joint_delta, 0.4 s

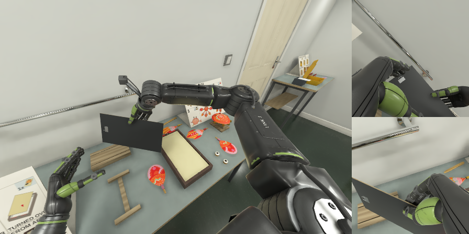R joints 96 37 -87 102 67 -69 117, 560 -55 266, 11 62 -77, 84 -48 -26, 0, tips 15 42 124, 21 56 126, 4 55 125, -13 52 121, -27 51 109. L joints -13 16 -6 133 49 -15 49, 423 107 255, 47 -88 10, -83 -48 -29, 96, tips 15 12 123, 21 -106 124, 4 -106 125, -13 -107 122, -28 -104 102. Torso joints 380. Base. Camera 98 -41 603, 70 -37 -60, -47 -88 0

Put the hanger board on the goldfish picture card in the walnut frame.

R497601527584533424634500t501514495i500492497m500498500r500499499l500500500 L501499500500499499500500
